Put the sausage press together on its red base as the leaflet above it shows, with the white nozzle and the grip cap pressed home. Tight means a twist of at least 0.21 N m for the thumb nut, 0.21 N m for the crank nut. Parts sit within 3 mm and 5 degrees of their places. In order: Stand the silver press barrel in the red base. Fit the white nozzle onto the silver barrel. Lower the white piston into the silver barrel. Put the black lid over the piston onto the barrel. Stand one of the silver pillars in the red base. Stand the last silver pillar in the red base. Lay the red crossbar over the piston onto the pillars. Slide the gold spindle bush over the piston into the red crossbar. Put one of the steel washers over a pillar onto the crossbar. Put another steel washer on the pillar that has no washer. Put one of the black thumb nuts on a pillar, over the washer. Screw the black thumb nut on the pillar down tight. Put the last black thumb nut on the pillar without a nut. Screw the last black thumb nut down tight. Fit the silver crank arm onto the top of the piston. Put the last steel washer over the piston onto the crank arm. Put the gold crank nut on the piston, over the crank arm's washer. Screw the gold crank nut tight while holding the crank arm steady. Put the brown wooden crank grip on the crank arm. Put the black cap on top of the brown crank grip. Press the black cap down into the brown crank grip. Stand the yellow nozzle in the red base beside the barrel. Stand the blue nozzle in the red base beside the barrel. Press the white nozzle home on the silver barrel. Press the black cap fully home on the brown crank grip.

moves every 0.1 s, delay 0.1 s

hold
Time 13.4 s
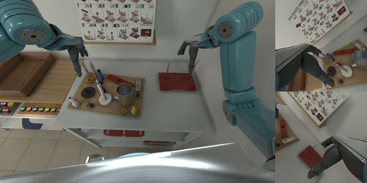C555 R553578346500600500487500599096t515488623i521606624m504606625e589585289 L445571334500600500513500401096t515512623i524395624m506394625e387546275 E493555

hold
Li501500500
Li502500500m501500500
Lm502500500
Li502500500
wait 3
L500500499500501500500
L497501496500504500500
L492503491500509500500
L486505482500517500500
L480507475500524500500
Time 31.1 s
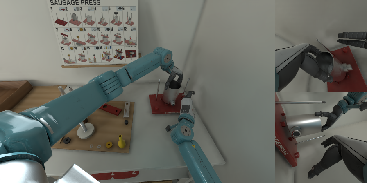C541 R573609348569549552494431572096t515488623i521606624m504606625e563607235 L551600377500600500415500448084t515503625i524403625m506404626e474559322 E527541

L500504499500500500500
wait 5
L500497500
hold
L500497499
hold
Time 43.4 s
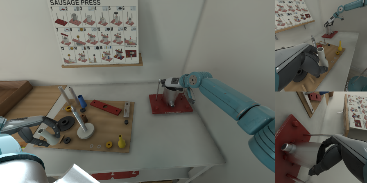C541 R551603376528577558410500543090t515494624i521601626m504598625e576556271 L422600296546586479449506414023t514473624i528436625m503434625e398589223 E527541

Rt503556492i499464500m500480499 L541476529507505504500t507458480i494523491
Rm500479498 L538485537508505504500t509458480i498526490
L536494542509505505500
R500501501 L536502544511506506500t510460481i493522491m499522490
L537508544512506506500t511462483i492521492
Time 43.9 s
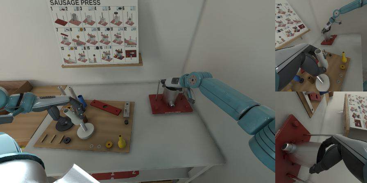C541 R551603376528577557410501544085t515498625i522598626m504597625e576556271 L442590312537592487441512420023t509472623i529437625m507432625e389587244 E527541

L539514540512506507500t512463484i492520492m498521491
L542517534513507508500t512464484m498520491
L547519525514508508500t511464484
L551520517515508508500
L553520509515508509500t509461482i495525490e514500542
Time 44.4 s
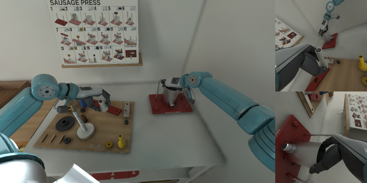C541 R551603376528577557410501544085t515498625i521598626m504597625e576556271 L464597332523597504429519432024t513473624i525434626m505433625e386582269 E527541

L553519503515508509500t508459480i495526489m500520491e527513539
L554518497515508508500e539527531
L555518493514508509500e550536523
L556517490515509509500e556538516
L556516487515509509500t506458479i495527489e557533510
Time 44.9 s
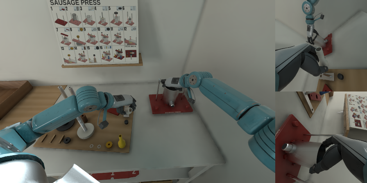C541 R551603376528577557410501544085t515498625i521598626m504597625e576556271 L492606333508596527417522449024t516473624i525433626m505434625e402590288 E527541

L555515487515509509500e557527506
L554513489515509509500
L552512494515509509500t504456477i500530488m501520491
L551511500515509510500t501454476
L550511510515509510500m501519491
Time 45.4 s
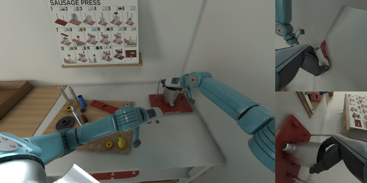C541 R551603376528577557410501544085t515498625i521598626m504597625e576556271 L520613329499586552407517469024t521473624i518432626m504436624e432604293 E527541

L548510520515509509500t497454476i504530488
L544510529514509508500
L541511535513509508500t496454476
L535513535511507507500t499455477i494528488
L528516532509506506500t505460481i492523491m500521490
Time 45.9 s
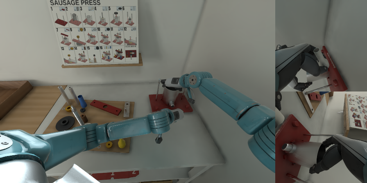C541 R551603376528577557410501544085t515498625i521598626m504597625e576556271 L545618341495568573401506487023t512472624i529436626m506433626e454601299 E527541

L517517522506504504500t512464484i491518492m500521490
L507515512503502501500t517468488i492515494m499520491
L501510505t519470489i494515494m498519491
Lt518470489
Lt516468488m499518492
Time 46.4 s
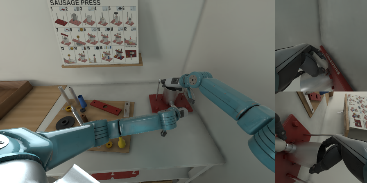C541 R551603376528577557410501544085t515498625i521598626m504597625e576556271 L554625351495560580400500494023t506472623i526437625m507432626e461598301 E527541

Lt512465486i495520492
Lt509463484i494523491m499518492
Rt502554492m502479499 Lt507461482i494524490
L500500500501501501500t506459481i495525490m499518492
L500498500504501502500t506458480i496526489m500518491
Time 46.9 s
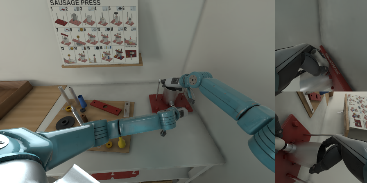C541 R551603376528577557410501544085t515498625i521598626m504597625e576556271 L553625351495560580400501494024t516473624i524434626m506434625e461598301 E527541

L500498500507500504500t506457479m500519491
L500500500509500506500t506458480
L500502500511501507500m499519491
L501503500512501507500
L501504500512501507500
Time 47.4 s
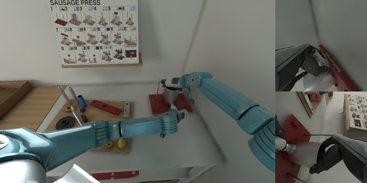C541 R551603376528577558410500544085t515498625i522598626m505597626e576556271 L553624351492548587400493495024t516473624i525434626m506434625e462599300 E527541

L500503500512501507500
L500503500511501507500e503499501
L500503500508501506500
L500501501505501503500
L500500500
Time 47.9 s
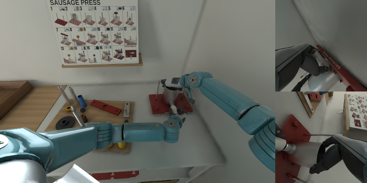C541 R551603376528577558410500544085t515498625i522598626m505597626e576556271 L553625352489529595402481494024t516473624i525434626m505434625e464599299 E527541

L500501500501500500500
Lt505459480m500518491
Rt504555492i498465500m500479499
L500500502
L500500505500501500500
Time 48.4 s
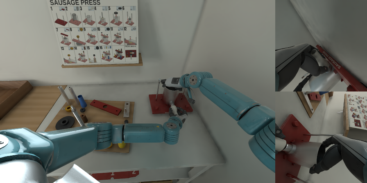C541 R551603376528577558410500544085t515498625i522598626m505597626e576556271 L553625352489526596402481494024t516473624i525434626m505434625e464599299 E527541

L500500508500502500500
L499500510
L499500509
hold
hold
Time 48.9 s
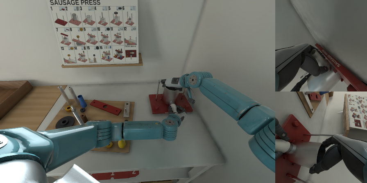C541 R551603376528577558410500544085t515498625i521598626m504597626e576556271 L553625355491526596402481496024t515473624i525434626m505434625e464598301 E527541

L499500505
L499500508
L499500510
L499500512
L499500511t505457479i495527488
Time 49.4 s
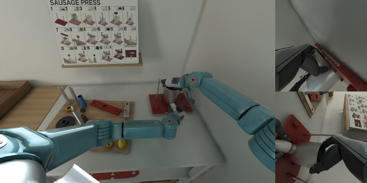C541 R551603376528577558410500544085t515498625i521597626m504597626e576556271 L553625357491526596402481496024t515473624i525435626m505434625e464597301 E527541

L498500514
L497500516t506455478i495527488m500519491
L497500517i494524491m500520491
hold
Lt506453475i499527489m500520490
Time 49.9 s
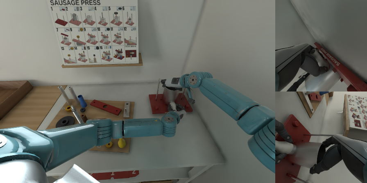C541 R551603376528577558410500543085t514498625i521597626m504597626e576556271 L554625359491527596402481496024t516474624i521434625m505435624e464597302 E527541

hold
Lt504454476i494525489m499520490
Lt503456478i491522491m499519491
Rt506554492 L497502508t503457479
L497501504
